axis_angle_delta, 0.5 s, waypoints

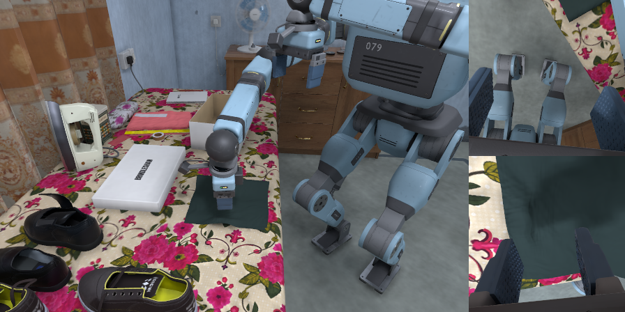R 780 -58 835, -11 -11 -99, -58 -80 15, 52. L 600 -8 1138, 0 0 -100, 0 -100 0, 94. Camera 1152 438 1349, -54 -66 -53, -77 63 0

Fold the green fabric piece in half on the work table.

right position: -1.6 -1.8 1.1; rotation: 0.13 -0.01 0.99 33.8; gripper: 6.3
left position: 0.0 0.0 0.0
